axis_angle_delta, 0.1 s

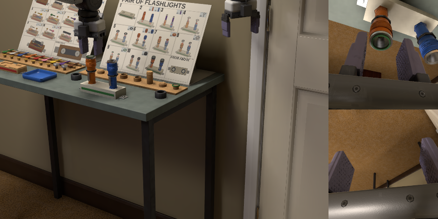R 104 -251 207, 0 -3 -100, 4 -100 3, 94. L 269 226 145, 0 0 -100, -68 -73 0, 43. Base. Camera -1505 541 609, 89 -29 -36, -31 -95 -1

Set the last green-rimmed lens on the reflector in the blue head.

right position: 0.0 0.0 0.0
left position: -1.2 -3.0 1.0; rotation: 0.88 0.48 0.00 0.2
base: 0.0 0.0 0.0
